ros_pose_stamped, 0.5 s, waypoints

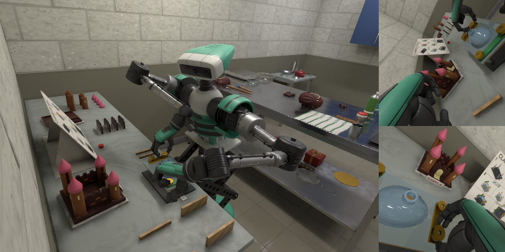R 339 62 87, 0 -3 -100, 98 -22 1, 30, tips 6 22 123, 23 69 124, 6 66 123, -11 43 57, -22 41 51. L 518 367 187, 39 -13 -91, -4 99 -16, 16, tips 17 -26 107, 17 -69 108, 6 -44 74, -10 -40 66, -21 -39 60. Base. Camera 770 787 658, -55 -70 -45, -80 59 7
right_pose: {position: {x: 0.3386, y: 0.0621, z: 0.0871}, orientation: {x: 0.781, y: 0.624, z: -0.007, w: 0.011}}
right_gripper: {position: 0.0299}
right_thumb: {thumb_x: 0.0056, thumb_y: 0.0224, thumb_z: 0.1234}
right_index: {index_x: 0.0230, index_y: 0.0689, index_z: 0.1245}
right_middle: {middle_x: 0.0059, middle_y: 0.0658, middle_z: 0.1229}
right_ring: {ring_x: -0.0105, ring_y: 0.0426, ring_z: 0.0566}
right_little: {little_x: -0.0221, little_y: 0.0414, little_z: 0.0513}
left_pose: {position: {x: 0.5181, y: 0.3666, z: 0.1874}, orientation: {x: -0.038, y: 0.976, z: -0.076, w: 0.199}}
left_gripper: {position: 0.0156}
left_thumb: {thumb_x: 0.0170, thumb_y: -0.0256, thumb_z: 0.1066}
left_index: {index_x: 0.0170, index_y: -0.0687, index_z: 0.1080}
left_middle: {middle_x: 0.0064, middle_y: -0.0438, middle_z: 0.0743}
left_ring: {ring_x: -0.0100, ring_y: -0.0399, ring_z: 0.0658}
left_little: {little_x: -0.0211, little_y: -0.0388, little_z: 0.0597}
base: {forward: 0.0000, left: 0.0000, turn_left: 0.000}

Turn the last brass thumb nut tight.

right_pose: {position: {x: 0.3392, y: 0.0607, z: 0.0867}, orientation: {x: 0.659, y: 0.752, z: -0.004, w: 0.008}}
right_gripper: {position: 0.0364}
right_thumb: {thumb_x: 0.0199, thumb_y: 0.0210, thumb_z: 0.1239}
right_index: {index_x: 0.0240, index_y: 0.0719, index_z: 0.1255}
right_middle: {middle_x: 0.0059, middle_y: 0.0723, middle_z: 0.1247}
right_ring: {ring_x: -0.0104, ring_y: 0.0411, ring_z: 0.0637}
right_little: {little_x: -0.0217, little_y: 0.0395, little_z: 0.0582}
left_pose: {position: {x: 0.5186, y: 0.3661, z: 0.1873}, orientation: {x: -0.038, y: 0.976, z: -0.076, w: 0.199}}
left_gripper: {position: 0.0155}
left_thumb: {thumb_x: 0.0169, thumb_y: -0.0248, thumb_z: 0.1067}
left_index: {index_x: 0.0167, index_y: -0.0687, index_z: 0.1079}
left_middle: {middle_x: 0.0064, middle_y: -0.0438, middle_z: 0.0744}
left_ring: {ring_x: -0.0101, ring_y: -0.0396, ring_z: 0.0655}
left_little: {little_x: -0.0214, little_y: -0.0392, little_z: 0.0591}
base: {forward: 0.0001, left: 0.0000, turn_left: 0.000}
